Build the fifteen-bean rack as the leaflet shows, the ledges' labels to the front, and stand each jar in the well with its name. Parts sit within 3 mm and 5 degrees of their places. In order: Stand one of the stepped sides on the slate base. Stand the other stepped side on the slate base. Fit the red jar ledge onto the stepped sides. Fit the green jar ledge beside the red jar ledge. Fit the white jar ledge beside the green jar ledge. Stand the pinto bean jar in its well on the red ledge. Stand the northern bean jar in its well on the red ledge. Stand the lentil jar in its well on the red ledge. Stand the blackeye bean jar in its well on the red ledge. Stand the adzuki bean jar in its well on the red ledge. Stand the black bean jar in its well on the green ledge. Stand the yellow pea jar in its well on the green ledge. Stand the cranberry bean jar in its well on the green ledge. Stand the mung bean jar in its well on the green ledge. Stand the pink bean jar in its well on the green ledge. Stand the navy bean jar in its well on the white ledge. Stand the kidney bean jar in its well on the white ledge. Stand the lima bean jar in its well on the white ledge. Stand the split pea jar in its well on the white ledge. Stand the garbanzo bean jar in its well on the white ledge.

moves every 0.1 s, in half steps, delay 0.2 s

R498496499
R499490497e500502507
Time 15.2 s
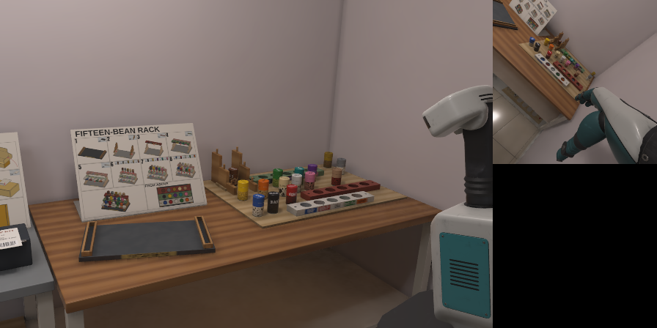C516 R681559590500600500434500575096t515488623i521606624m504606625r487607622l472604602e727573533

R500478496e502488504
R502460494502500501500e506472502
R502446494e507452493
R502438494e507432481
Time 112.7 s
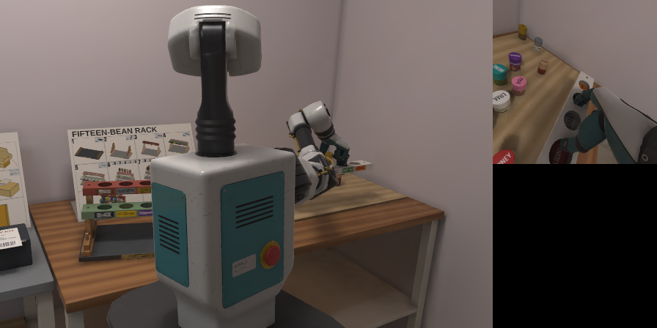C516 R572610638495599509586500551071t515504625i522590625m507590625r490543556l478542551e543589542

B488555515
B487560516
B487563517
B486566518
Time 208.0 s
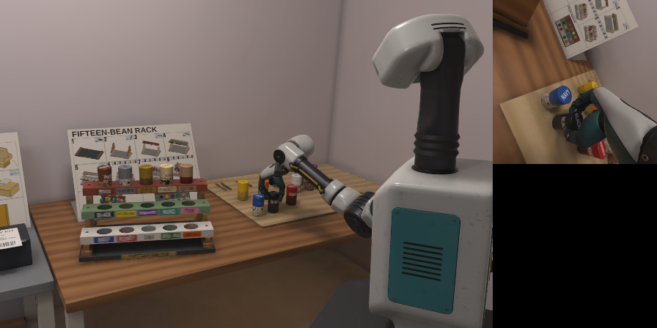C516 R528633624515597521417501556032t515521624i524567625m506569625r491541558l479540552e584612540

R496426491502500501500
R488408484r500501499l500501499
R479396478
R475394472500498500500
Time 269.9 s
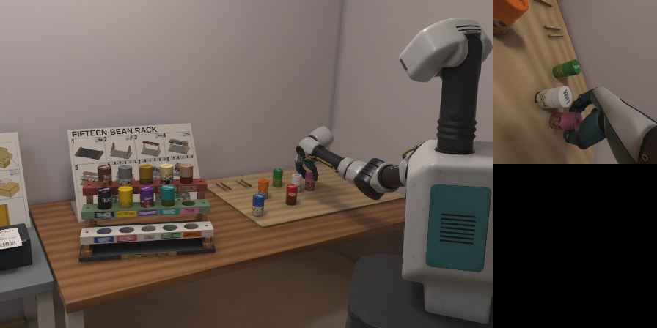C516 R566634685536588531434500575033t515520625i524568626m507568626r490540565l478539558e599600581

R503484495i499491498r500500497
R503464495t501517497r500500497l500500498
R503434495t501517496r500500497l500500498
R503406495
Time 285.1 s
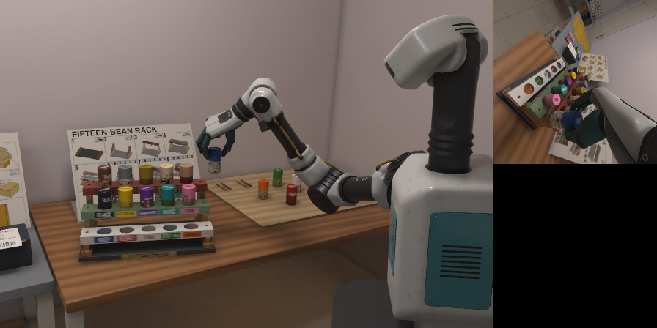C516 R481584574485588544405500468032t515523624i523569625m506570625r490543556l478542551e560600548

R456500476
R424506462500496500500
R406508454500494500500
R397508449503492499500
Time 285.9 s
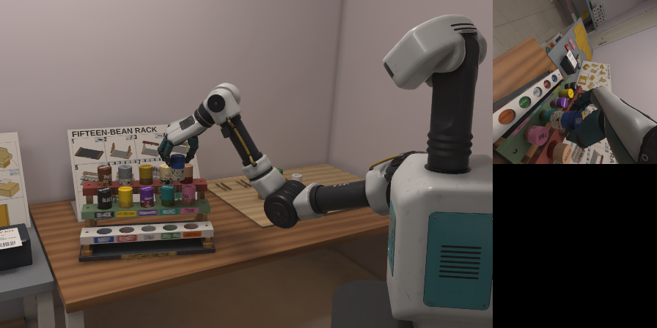C516 R451588560482589543408500461032t515523624i523569625m506570625r490543556l478542551e527600522

R397508449502492501500
R396508450502492501500
R399510453502494501500
R412516456501494503500
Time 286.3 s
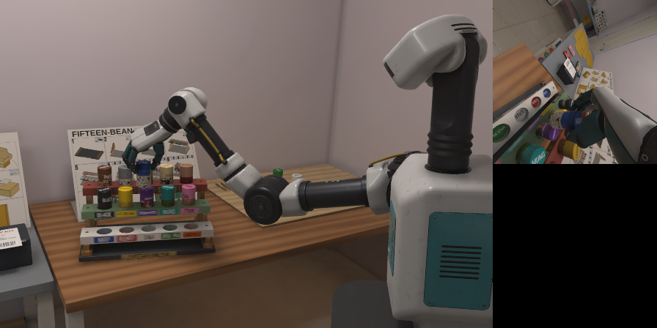C516 R430591550481589542410501457032t515523624i523569625m506570625r490543556l478542551e515590508

R423522461501496503500
R439542472501496503500
R463572480
R482594491
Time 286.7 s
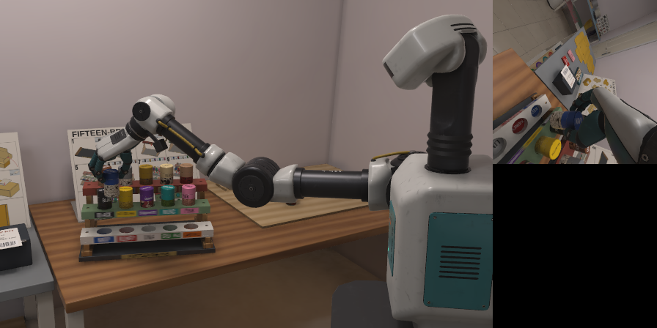C516 R413596542479589542412501453032t515523624i523569625m506570625r490543556l478542551e510577501

R495590497
R501564498
R504542498
R504524498
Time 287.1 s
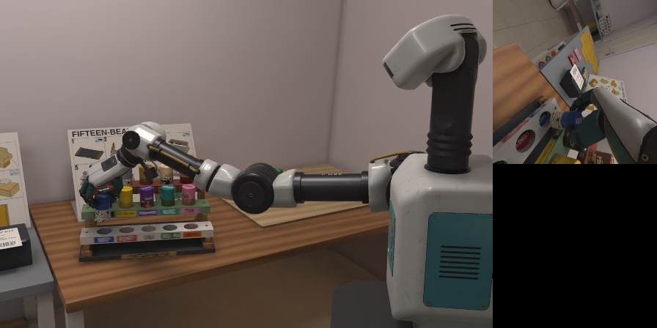C516 R410614541479588541412501453032t515523624i523569625m506570625r490543556l478542551e511585500

hold
hold
hold
hold
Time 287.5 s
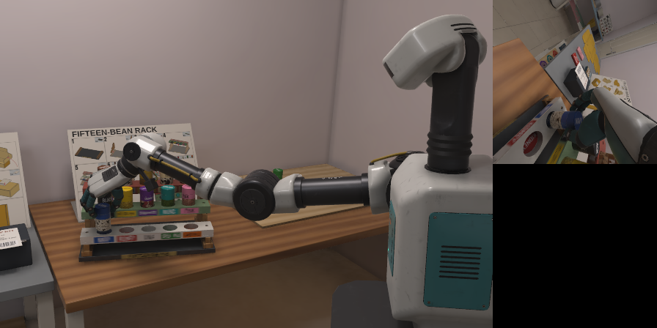C516 R410618541478588541412500453032t515523624i523569625m506570625r490543556l478542551e511587500

hold
R505496496
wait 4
R505498496
R505502496501498498500
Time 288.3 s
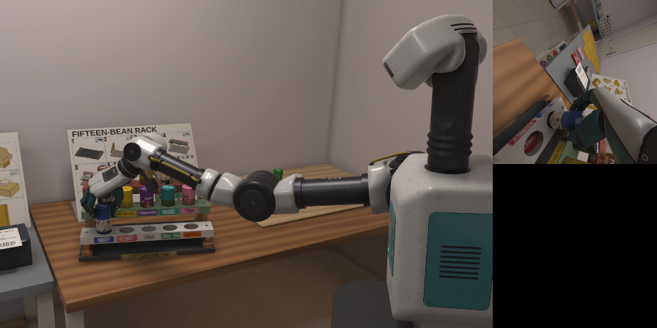C516 R411618541478588541412500453032t515523624i523569625m506570625r490543556l478542551e511587500

R505506496
R502504497
R502506497
R502504497
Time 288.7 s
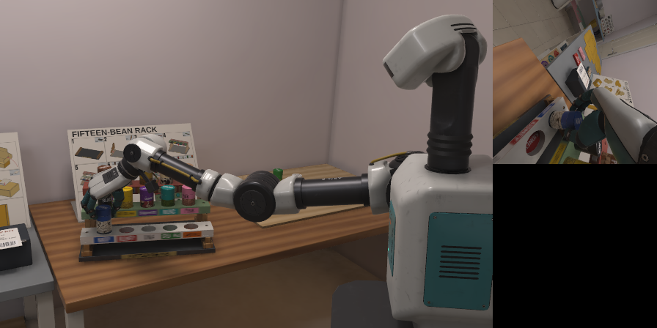C516 R411619541479588542412501452032t515523624i523569625m506570625r490543556l478542551e511588500

R505504496
R505506496
R504506498
R502504497
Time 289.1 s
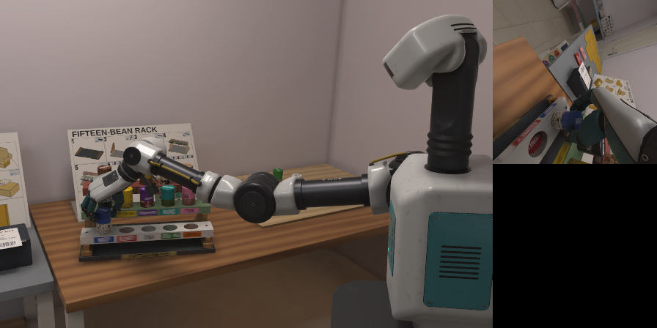C516 R411621541479588542412501452032t515523624i523569625m506570625r490543556l478542551e511589500

R504504498
R504504498
hold
hold
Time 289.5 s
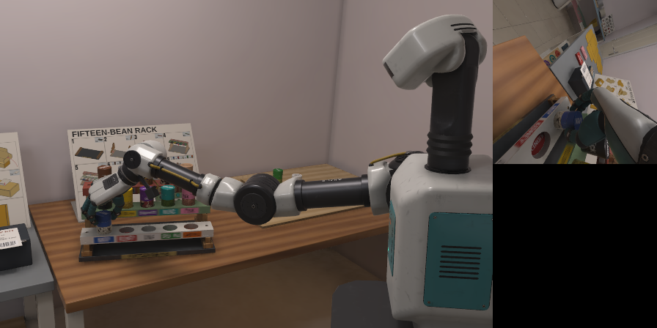C516 R411623541479588542412501452032t515523624i523569625m506570625r490543556l478542551e512589500

R502500497t500513497i499493498m500493498
Rt500505499i500497499m500497499
Rt500499500i500501500m500501500
Rt500498500i500504500m500503500
Rt500496500i500506500m500505500
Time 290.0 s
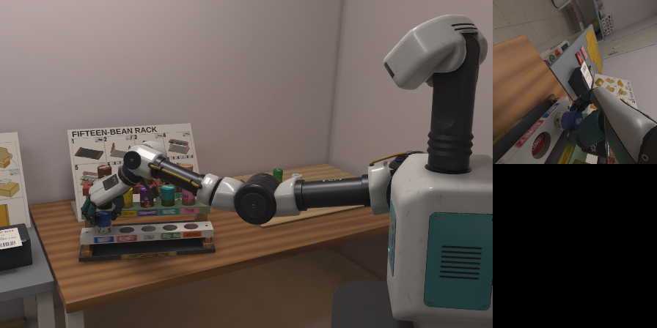C516 R411623541478588542412501452033t515522624i523569625m506570625r490543556l478542551e512589500

Rt501496500i500506500m500506500r500499504l500499501
Rm500504500l501498505
Rt500499500r501497504l500499504
R505492496r500499505l501498504
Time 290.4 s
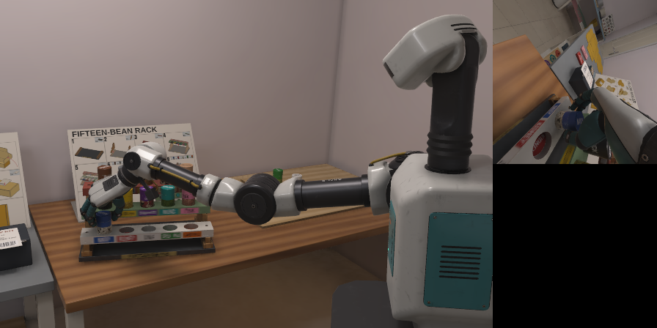C516 R411624541479588542412501452043t515518624i523575625m506576625r490542558l478541552e512589500

R505476496r500499505l501499504
R504456498r500500504l501499504
R502424497l500500502
R504400498t500495500i500505501m500505500r500500501l500500501
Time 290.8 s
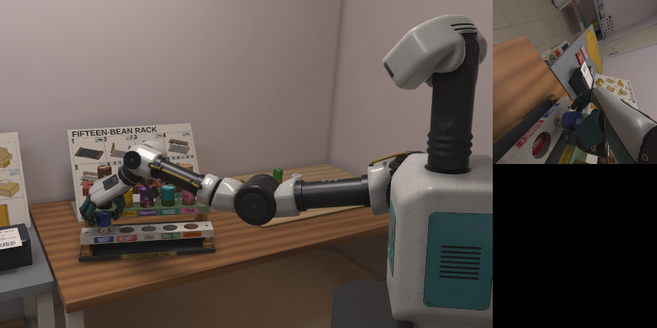C516 R411621541479588542412501452045t515517624i523576625m506577625r490540564l479539558e511588500

R512386501500504500500t500494500i500506501m500506500
R522388510500508500500
R546410528500516500500
R567434547500526500500
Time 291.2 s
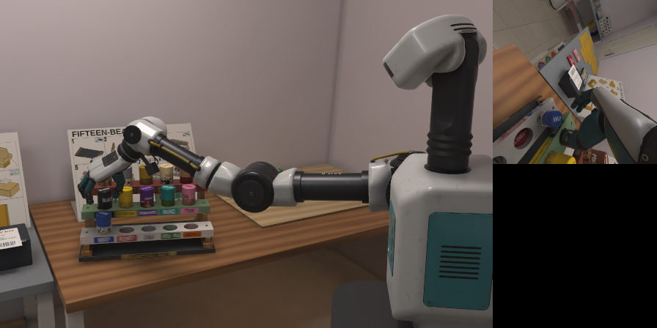C516 R412602541479588542411501454054t515513624i523581626m506582625r490540566l479539559e510579501

R583466560500534500500
R588486566500536500500
R593498566500538500500
R594498567501538498500
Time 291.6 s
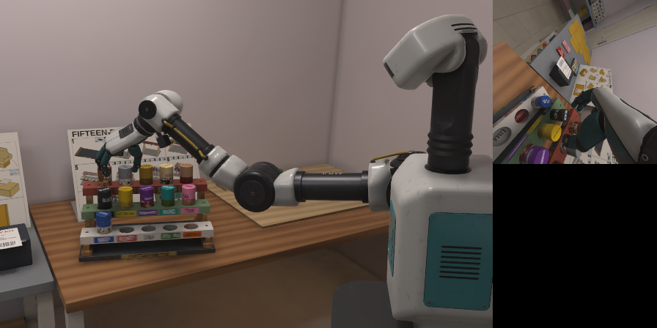C516 R425591552487588545404500471056t515511624i523582626m506583625r490540566l479539559e513588506

R593498566501538498500
R590496567501536498500
R590498567500536500500
R592496568500538500500
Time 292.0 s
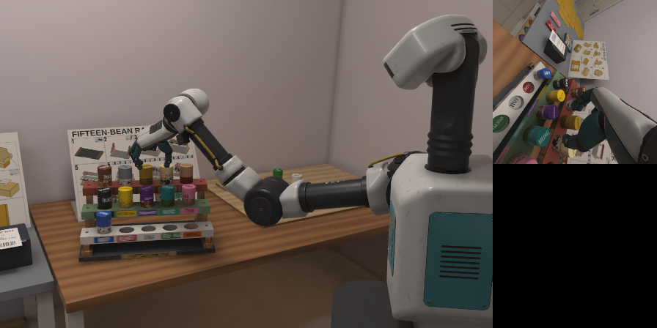C516 R444591566499588547400500497056t515511624i523582626m506583625r490540566l479539559e520597514

R592498568500538500500
R590496567500536500500
R588496566501536498500
R592496568501536498500
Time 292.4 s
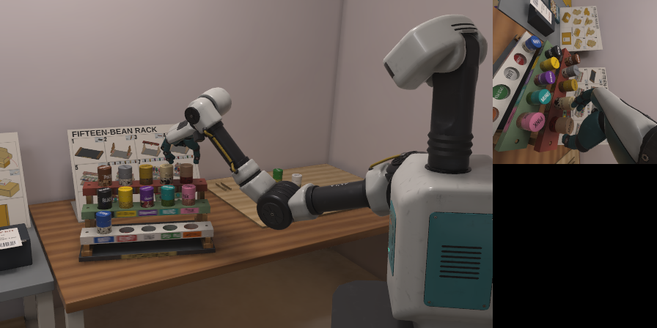C516 R463591581510588546403500523056t515511624i523582626m506583625r490540566l479539559e530602524

R592496568500538500500
R592496568500538500500
R590496567500536500500
R590496567500536500500
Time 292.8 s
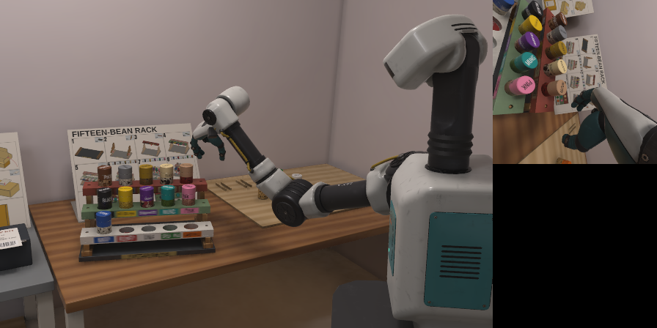C516 R482591595522588541412500547056t515511624i523582626m506583625r490540566l479539559e540602535

R592494568500536500500
R592494568501536498500
R592496568501536498500
R590496567500536500500
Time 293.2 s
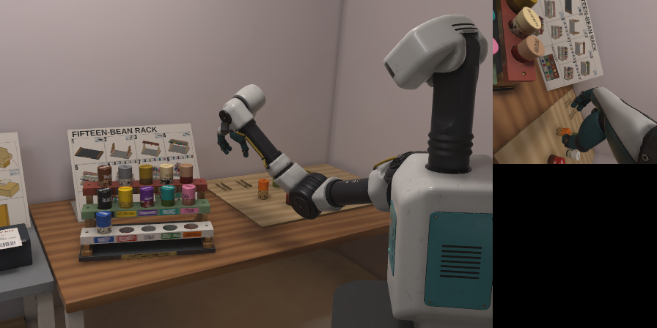C516 R500591610532588534427500568056t515511624i523582626m506583625r490540566l479539559e552600544

R592496568500538500500
R592494568502536501500
R593494569503536499500
R592496568501536498500
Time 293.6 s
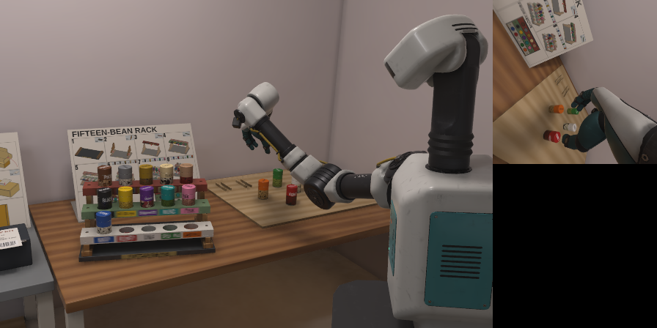C516 R519591624540588524447500585056t515511624i523582626m506583625r490540566l479539559e561594550

R588508566500536500500
R584526561502534501500
R567556547503526499500
R546584533501516498500
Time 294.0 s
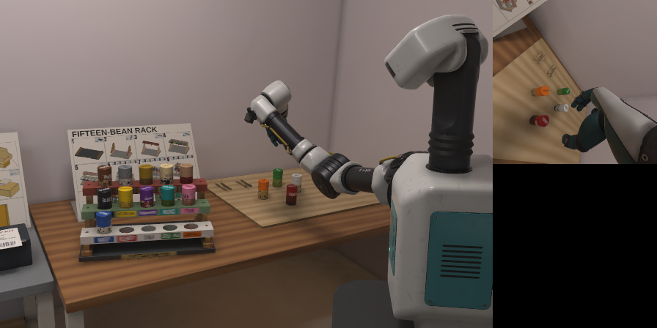C516 R537592638545589513470500595056t515511624i523582626m506583625r490540566l479539559e564589553

R520602513500508500500
R509606501
R503590495
R502562497
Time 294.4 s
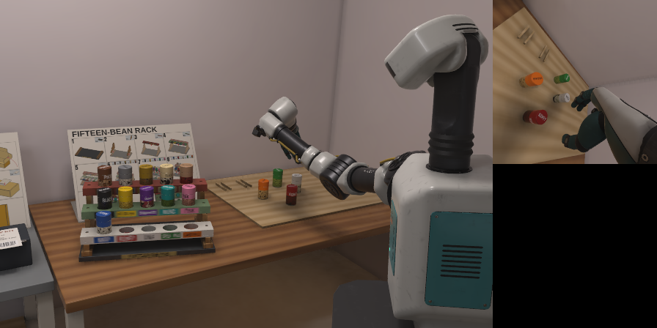C516 R545610644546588509481500598056t515511624i523582626m506583625r490540566l479539559e572595553

R501532496
hold
hold
hold
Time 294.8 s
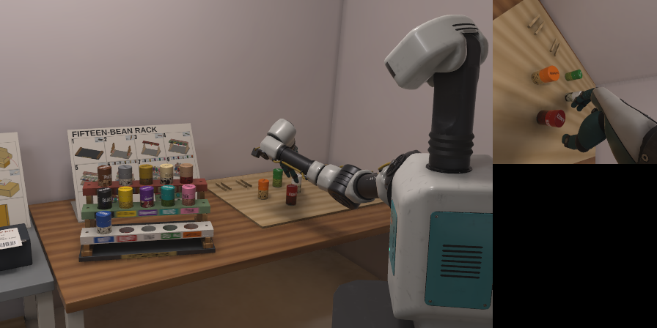C516 R545622644546588509481500598056t515511624i523582626m506583625r490540566l479539559e575598553

R502496497
R502498497
R502510497
R501526498
R501538498501500498500
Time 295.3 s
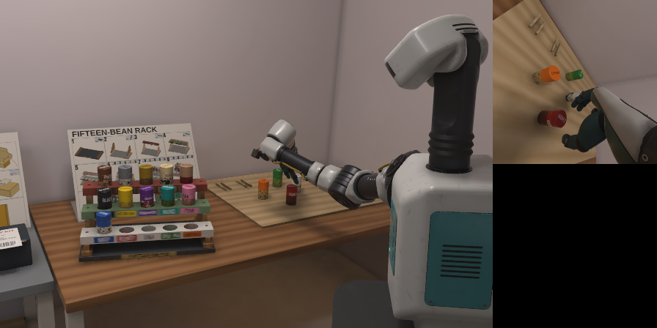C516 R545623644546588509481500598056t515511624i523582626m506583625r490540566l479539559e575598553

R499544497t500506500i500496500m500495500
R499534497
R502522497t500506500i500495500m500495500
Rt500504500i500495500m500495500
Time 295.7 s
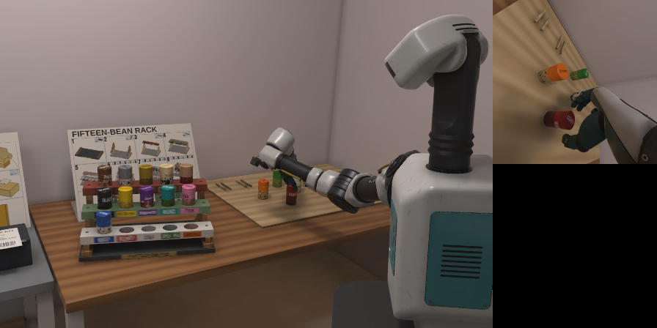C516 R545631645546588509481500598051t515514624i523580626m506580625r490540566l479539559e573602551

Rt500504500i500494500m500495500
R502496497t500504500i500494499m500495500
Rt500504500i500493500m500495500
Rt500504500i500494500m500495500
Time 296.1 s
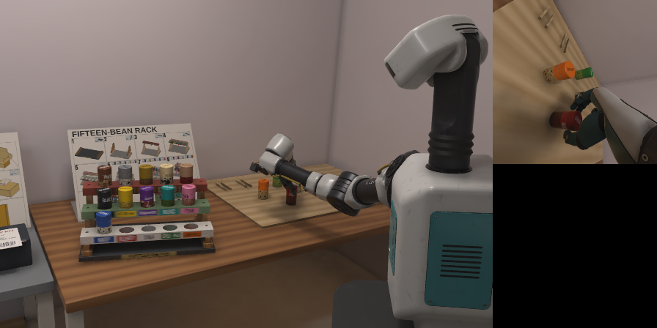C516 R545633645547588509481500598039t515519624i523574626m506574625r490540566l479539559e573602551

Rt500499500i501500500m500495500
Rt501506499i500498499m500498499
Rt501514497i499495498m500496498r500500497l501501498
Rt501517496i499493498m500495497
Rt501512498i499495499m500496499r500500497l501501497
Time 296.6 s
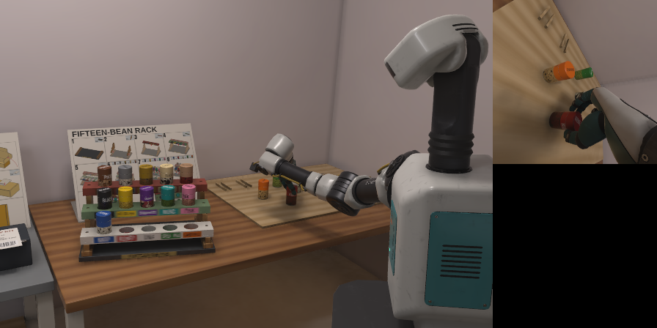C516 R545634645547588509481500598033t515521624i524569625m506570625r490540565l479539559e573602551

Rt501512498i499493499m500494499r500500497
Rt501513498l500500498
R503492495t501513497m500493498r500500497l500500498
R503476495t501514497l500500498
R502454497r500501497l500501498
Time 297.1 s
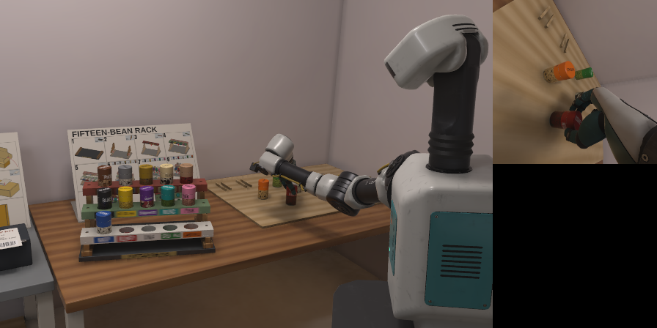C516 R545634645546588509481500598033t515522624i523569625m506570625r490540561l479540555e573602551

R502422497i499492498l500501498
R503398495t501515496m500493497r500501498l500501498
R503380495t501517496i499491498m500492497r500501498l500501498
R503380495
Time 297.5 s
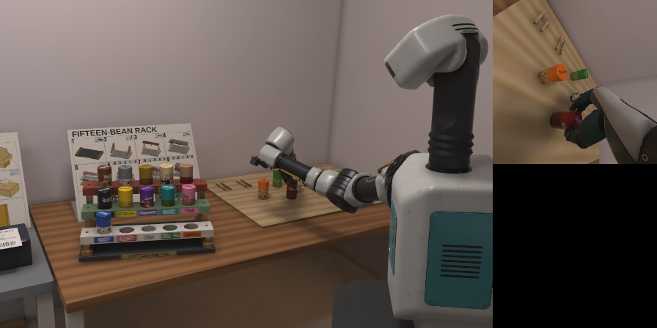C516 R545623645546588509481500598032t515522624i523569625m506570625r490541558l478541553e572597553

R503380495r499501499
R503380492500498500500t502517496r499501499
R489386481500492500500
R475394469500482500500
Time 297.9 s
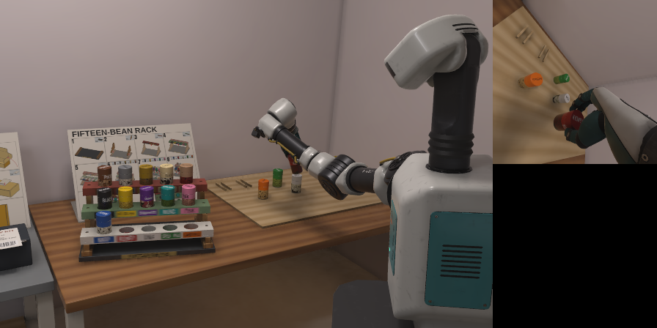C516 R545599645546588509481500598031t515523624i524569625m506569625r490542556l478542551e563587553

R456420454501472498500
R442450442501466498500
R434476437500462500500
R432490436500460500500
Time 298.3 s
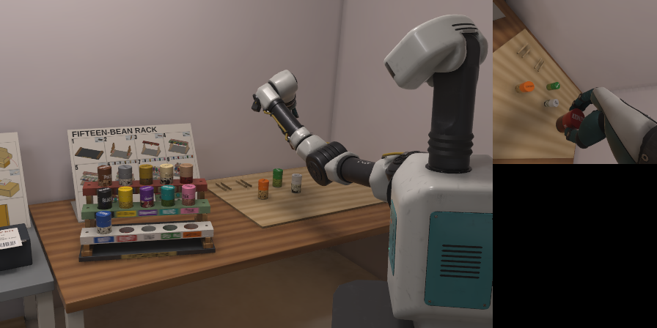C516 R538581639545588516467500594030t515523624i524569625m506569625r490542556l478542551e558583552

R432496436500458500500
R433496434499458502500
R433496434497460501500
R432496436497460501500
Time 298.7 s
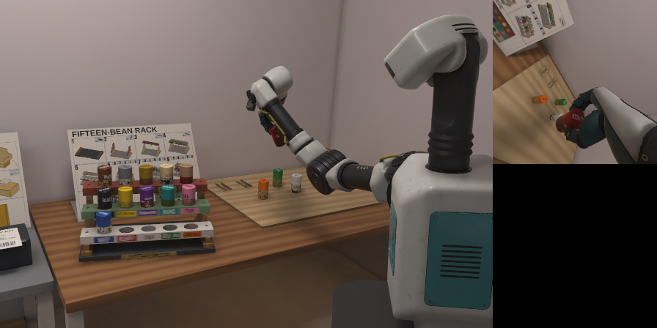C516 R524579627539588529441499581031t515523624i524569625m506569625r490542556l478542551e560590551

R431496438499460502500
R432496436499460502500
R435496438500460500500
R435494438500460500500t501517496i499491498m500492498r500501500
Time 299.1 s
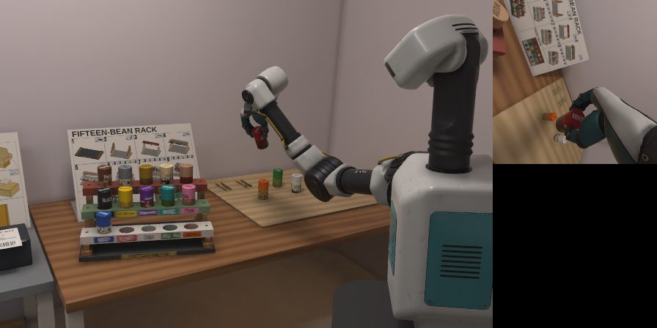C516 R509579614529588538421499561031t515523624i524569625m506569625r490542556l478542551e556593549

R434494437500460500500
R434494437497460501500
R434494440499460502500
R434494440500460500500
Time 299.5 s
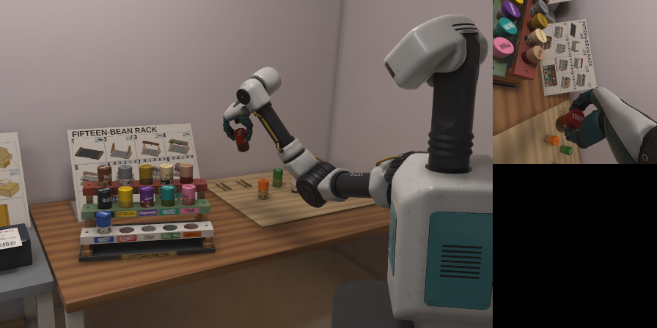C516 R495578602517588545407500536030t515523624i524569625m506569625r490543556l478542551e549595544

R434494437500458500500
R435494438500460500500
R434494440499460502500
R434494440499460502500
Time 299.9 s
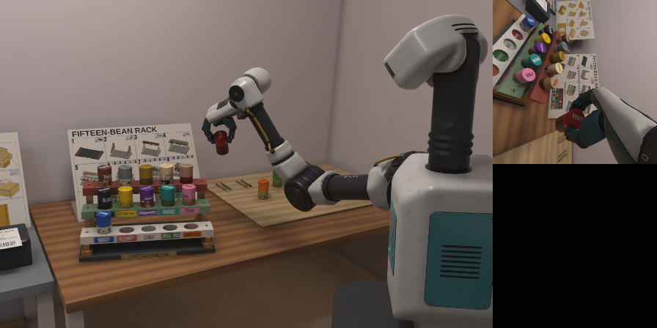C516 R481578590504588547400500508030t515523624i524569625m506569625r490543556l478542551e541596539

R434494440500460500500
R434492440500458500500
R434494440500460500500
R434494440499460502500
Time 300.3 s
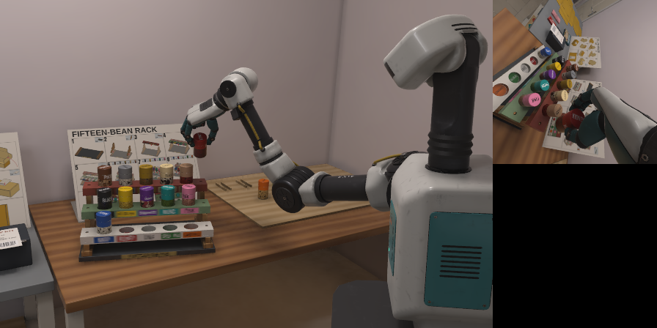C516 R466578578491588546402500480030t515523624i524569625m506569625r490543556l478542551e532594532

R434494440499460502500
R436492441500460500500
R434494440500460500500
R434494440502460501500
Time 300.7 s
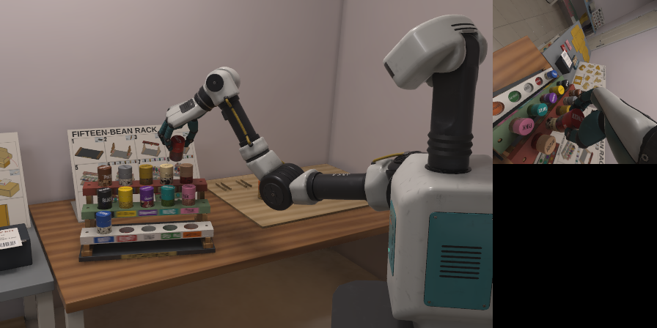C516 R452577566478588541412500453030t515523624i524569625m506569625r490543556l478542551e524588525

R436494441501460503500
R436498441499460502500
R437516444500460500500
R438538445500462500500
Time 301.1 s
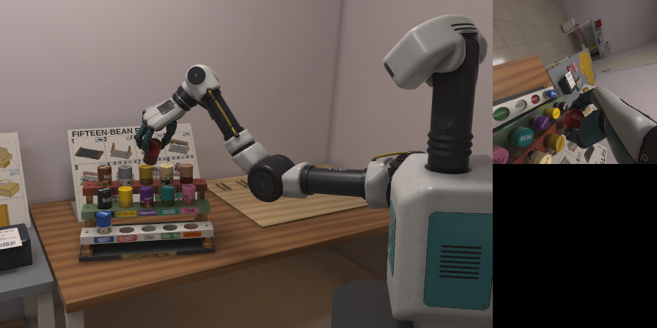C516 R438577554467588534429500430030t515523624i524569625m506569625r490543556l478542551e518579518

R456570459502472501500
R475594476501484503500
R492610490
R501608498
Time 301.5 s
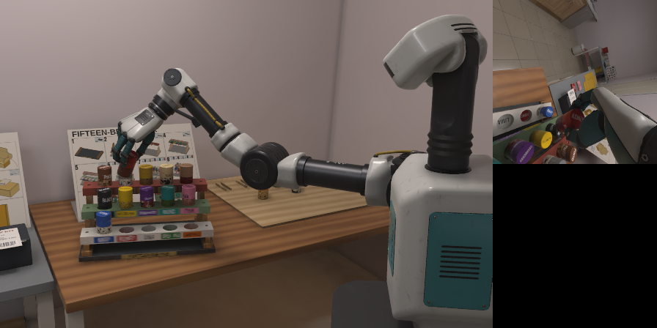C516 R426588544461588525447500415030t515523624i524569625m506569625r490543556l478542551e515578514

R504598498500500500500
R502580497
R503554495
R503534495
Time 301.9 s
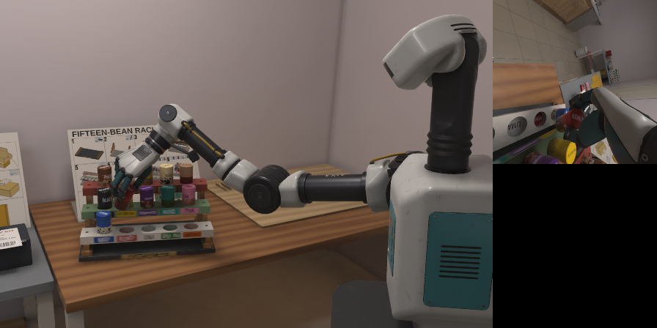C516 R425610544460588524448500415030t515523624i524569625m506569625r490543556l478542551e518591514

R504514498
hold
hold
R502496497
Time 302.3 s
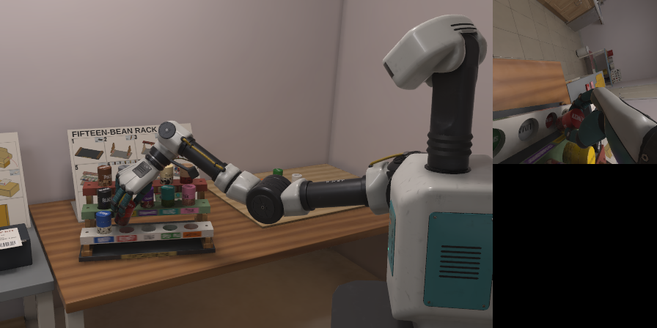C516 R425617544460588524448500415030t515523624i524569625m506569625r490543556l478542551e519595514

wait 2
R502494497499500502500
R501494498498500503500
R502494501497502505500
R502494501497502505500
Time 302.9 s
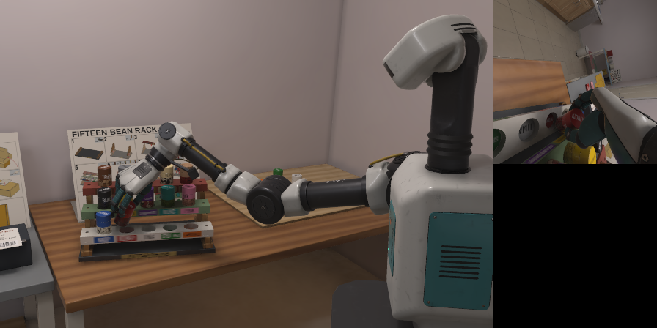C516 R425617544459588524448499415030t515523624i524569625m506569625r490543556l478542551e520595514

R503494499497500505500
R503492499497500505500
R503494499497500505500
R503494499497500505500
